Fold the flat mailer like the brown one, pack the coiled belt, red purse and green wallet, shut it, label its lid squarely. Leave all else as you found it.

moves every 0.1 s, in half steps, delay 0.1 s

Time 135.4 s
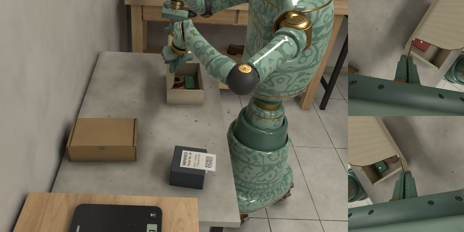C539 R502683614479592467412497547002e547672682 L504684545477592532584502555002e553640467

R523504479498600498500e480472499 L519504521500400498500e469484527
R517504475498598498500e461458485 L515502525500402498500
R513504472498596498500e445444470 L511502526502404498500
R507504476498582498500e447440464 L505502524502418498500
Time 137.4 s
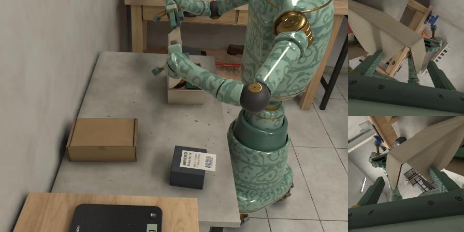C539 R504673602515533407534586537080e556676689 L505674556507533594462414533079e561654465

R486516500504496440500 L488518500498506440500e468538545
R490516500506496442500 L490518500496504442500e472538545
R492516500506496442484 L492520502496504442484e476548553
R494514500503498458500 L494516502498504456500e484546545
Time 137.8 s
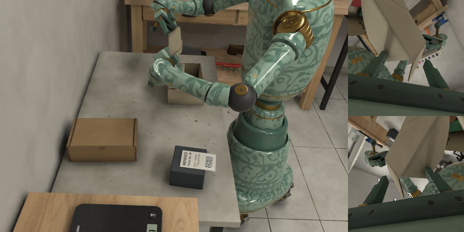C539 R502677602532526409568561541064e548671685 L503678556524526594429439535063e554663475

R496504498501500484500 L498508502e495524524
R502500498 L502502502498500496500
hold
R502500498500500500500
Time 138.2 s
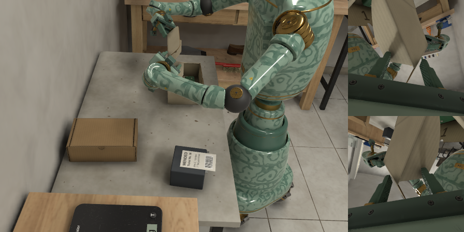C539 R501677602534524409572555542064e547671684 L502679556527524593424446536063e554665478

hold
hold
R512500498500502508500 L512502500500500508500
R528502497499500518500 L528504499499500518500e531522485
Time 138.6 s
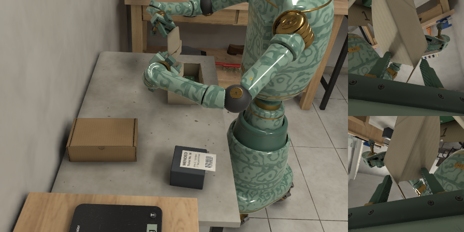C539 R502678602534525409571557542064e548671685 L503679556527525593425445536063e555666477

R542506497499500528500 L542508497499500530500e545530478
R548510498497500538500 L548512500501500538500
R552518500496500546500 L552518502500500546500
R554524500498500552500 L554524502498500550500
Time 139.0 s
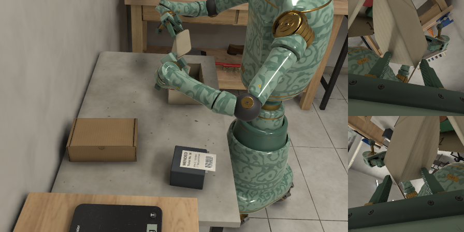C539 R512680602526532409552575541064e558676691 L513681556519533593444426537064e566671471

R552530502498500552500e567532520 L552532502498500552500
R546534502498500550500e570534512 L548536502498500550500
R538534499498500546500 L540536501498500544500
R532532499499498540500 L532536501499500540500
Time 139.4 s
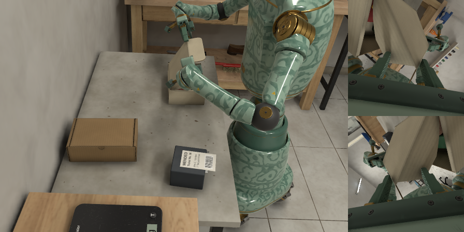C539 R522687602511539409520589540064e572682695 L523688556505539592475411539064e580675467

R520522501499498526500 L520526503499500528500
R508510498
hold
R500500498
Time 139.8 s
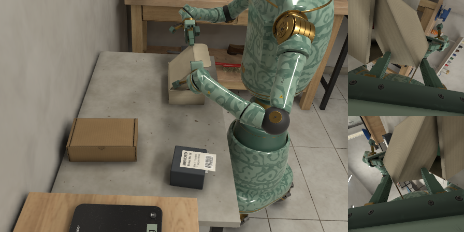C539 R525690603508540409509591540064e577684695 L526691556500540592487409540064e585677466

hold
R498498500498500508500 L500502500496502502500
R488496506497498538500 L498502496482502513500
R472496511496496562515 L496500492463502521500
R448496510498488564500e491522470 L498492494446502512503e442458492
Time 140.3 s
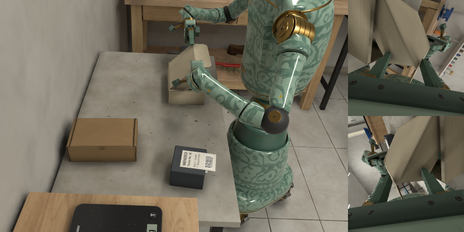C539 R523690604501539408491592539064e580686694 L526691556498549587494413549064e582674464

R426500503500476558521e452518454 L500482496432502502488e406446507
R425514477504460560500e420512435 L498480498422500497500e377432530
R436530450504448560523 L496482498418500497488e364418551
R452542430497444538500 L498482500424502491500e367408572
